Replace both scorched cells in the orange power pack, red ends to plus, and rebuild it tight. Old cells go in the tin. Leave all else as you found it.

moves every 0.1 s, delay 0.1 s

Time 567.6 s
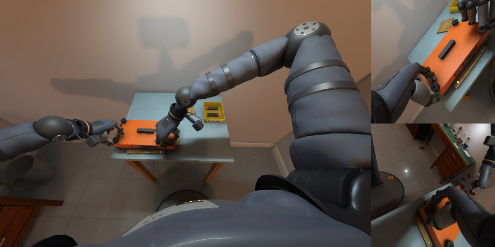C555 R484623311507600505419508442034t515522624i523571625m506571625r490540566l478539559e570541328 L423623315498600492472492404035t515478624i524429625m507428625r490460566l479461559e362549241 E486555

R500500500500457500500 L498500500500457500500
R500501500500451500500e471515505 L500500501500451500500
R500501500500446500500 L501500501500446500500e513506543
R500499500500443500500 L500500500500443500500
R501499500500442500500 L499499500500442501500
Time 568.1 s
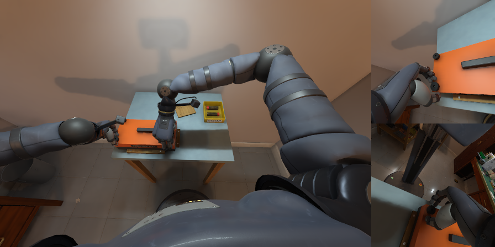C555 R484622311500600508498508400034t515522624i523571625m506571625r490540566l478539559e555550331 L423622315505600494559492420035t515478624i524429625m507428625r490460566l479461559e368552257 E486555

R501501500501442499500e458500498 L500501498499441500500e525510546
R501501500501444499500 L500500499499444500500
R501500500501463499500 L500500499499464501500
R500500500500486500500 L501500499499486501500
hold
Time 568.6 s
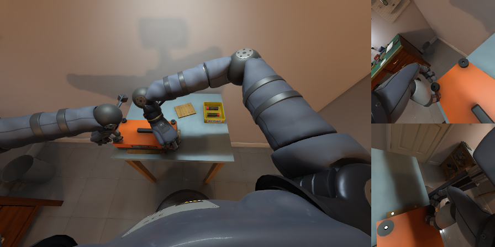C555 R484623311494600505568508427034t515522624i523571625m506571625r490540566l478539559e541550330 L423623315507600499598493483035t515478624i524429625m507428625r490460566l479461559e377557273 E486555

hold
hold
hold
Rt500505500i500495500m500496500 Lt500496500i500504500m500504500
L500500500
Ri500495500m500496500 Lt500496500i500504500m500504500
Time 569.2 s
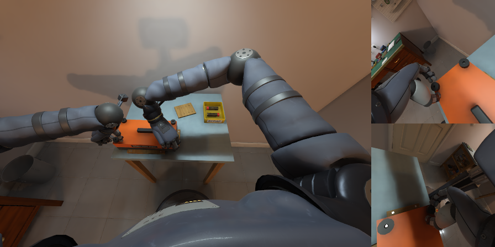C555 R484623311494600506567508427029t515525624i523569625m506569625r490540566l478539559e541550330 L423623315507600499598493483030t515476624i524431625m507431625r490460566l479461559e377557273 E486555

Rt500504500i500495500m500496500 Lt500496500i500504500m500504500
R500500500500501500500t500504500i500495500m500496500 L500500500500501500500i500504500m500504500
Rt500504500i500495500m500496500 Lt500496500i500504500m500504500
Rt500499500i500500499m500496501 Lt500501500i500504500m500504500
R500500500500501500500m500498501e500497500 L500500500500501499500t500500499i500501500m499500500
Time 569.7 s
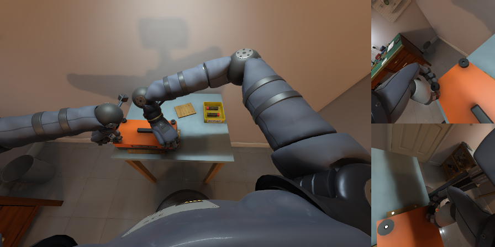C555 R484623311495600506567508426020t515528625i524564626m506563625r490540566l478539559e541550330 L423623315507600499598493482021t515472624i524436625m507436625r490460566l479461559e377557273 E486555

R500500500500503500500t501509498i499494499m500498499r500500499e501496500 L500500500500503499500t501492498i499503499m499503499r500500499
R500500500501505500500t501516496i499491498m500495497r500500497l501500497 L500500500500505500500t502483495i499507497m499506497r500500497l501499498
R500500500500513500500t501514496 L500500500500513501500t502478493i499510496m500509496
R500500500500524500500t502515495i499491497m499494497r500500497 L500500500500523500500t502480494r500500497l501500497
R500500500500538500500t503515496i499492498r500500497l501501498e525502503 L500500501500538500500r500500497l500500498e485489477
